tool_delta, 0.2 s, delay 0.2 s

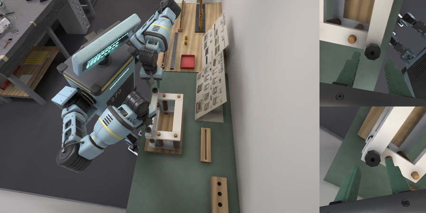R -135 743 349, 0 100 0, 79 -1 61, 42. L -103 744 596, 0 100 0, -99 0 13, 42. Base. Camera 1084, -8 85 52, 100 9 0

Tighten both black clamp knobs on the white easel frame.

R500500524501499500500 L500500524500500500500
